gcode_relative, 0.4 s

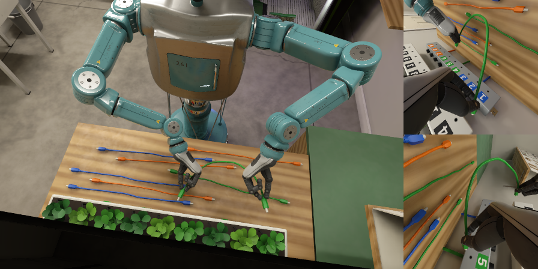R 565 36 124, 75 -18 -64, 23 97 0, 0, tips 15 36 124, 16 55 126, 6 45 66. L 585 282 253, 70 44 -57, -22 89 41, 0, tips 15 -38 124, 16 -57 125, 7 -44 66. Base. Camera 764 95 975, -44 -3 -90, -14 99 3

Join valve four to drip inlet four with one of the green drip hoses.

T1 G91 G1 X35.8 Y38.7 Z5.9 A-0.1 B0.1 C10.8 S0.0
T2 G91 G1 X12.3 Y-10.9 Z34.1 A4.3 B2.3 C-10.8 S0.0
